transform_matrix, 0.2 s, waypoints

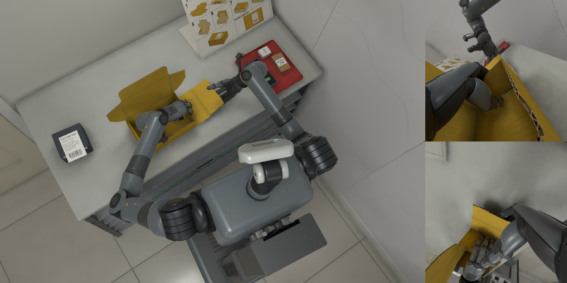R 558 -122 80, 13 98 -14, 2 -14 -99, 96, tips 17 -13 122, 28 98 126, 6 107 125, -18 107 121. L 536 12 24, 13 -32 -94, -15 93 -34, 22, tips 17 -30 122, 25 -68 125, 6 -68 124, -14 -65 121. Base. Camera -85 245 1572, 28 -18 -94, -44 -90 4
right matrix: 0.991 0.021 0.132 0.558 -0.128 -0.145 0.981 -0.122 0.039 -0.989 -0.141 0.080; gripper: 0.096; thumb: 0.017 -0.013 0.122; index: 0.028 0.098 0.126; middle: 0.006 0.107 0.125; ring: -0.018 0.107 0.121
left matrix: -0.981 -0.147 0.126 0.536 -0.181 0.930 -0.321 0.012 -0.070 -0.338 -0.939 0.024; gripper: 0.022; thumb: 0.017 -0.030 0.122; index: 0.025 -0.068 0.125; middle: 0.006 -0.068 0.124; ring: -0.014 -0.065 0.121
base: 0.000 0.000 0.000

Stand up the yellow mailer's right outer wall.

right matrix: 0.991 0.020 0.132 0.559 -0.128 -0.144 0.981 -0.122 0.038 -0.989 -0.140 0.079; index: 0.028 0.095 0.126; middle: 0.006 0.108 0.125; ring: -0.017 0.106 0.121
left matrix: -0.981 -0.148 0.123 0.535 -0.180 0.929 -0.325 0.011 -0.066 -0.341 -0.938 0.018; gripper: 0.030; thumb: 0.017 -0.024 0.123; index: 0.025 -0.070 0.124; middle: 0.006 -0.070 0.125; ring: -0.015 -0.071 0.121
